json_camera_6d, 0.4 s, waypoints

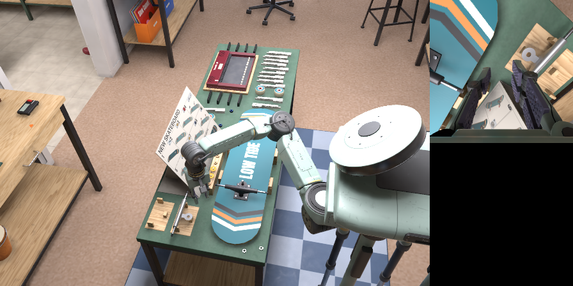R -55 206 1497, 8 69 72, -94 29 -17, 36. Base. Camera 1346, -7 -69 -72
{"arm": {"position": [-0.055, 0.206, 1.497], "rotation": [0.329, 0.663, -0.672, -0.941, 0.291, -0.174], "gripper": 0.036}, "base": [0.000, 0.000, 0.000]}

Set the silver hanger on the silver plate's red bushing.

{"arm": {"position": [-0.133, 0.240, 1.504], "rotation": [-0.164, 0.724, -0.670, -0.984, -0.071, 0.164], "gripper": 0.036}, "base": [0.000, 0.000, 0.000]}
